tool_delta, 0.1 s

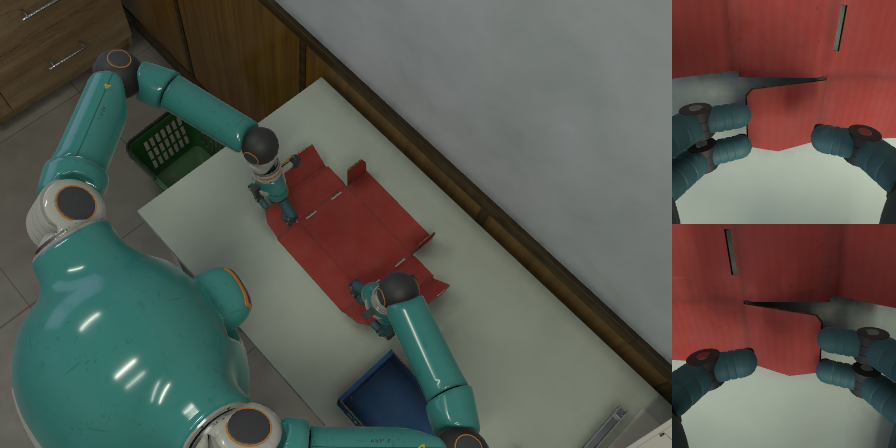R 139 1367 407, -13 98 14, 65 19 -74, 37, tips 0 -26 130, 12 28 133, -12 28 133. L -57 1368 630, 12 98 -14, 65 -19 -73, 37, tips 0 26 130, 12 -28 133, -12 -29 133. Base. Camera 1401, 5 91 40, 100 -5 0

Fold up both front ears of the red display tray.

R499482487508499499484t500500500i500494498m500494497 L500519487492500500484t500500500i500507497m500507497 B500500500
